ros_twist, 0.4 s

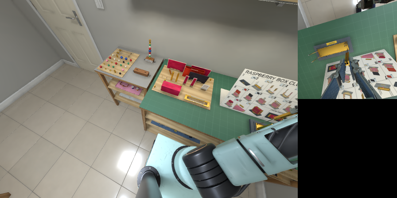R 487 -454 253, 0 -1 -100, 0 100 -1, 13. Base. Camera -18 163 720, 48 21 -85, 40 -91 0

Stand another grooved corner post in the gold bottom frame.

twist: {linear: {x: -0.001, y: -0.002, z: -0.025}, angular: {x: 0.00, y: 0.00, z: 0.00}}
gripper: {position: 0.000}
cmd_vel: {linear: {x: 0.000, y: 0.000}, angular: {z: 0.000}}
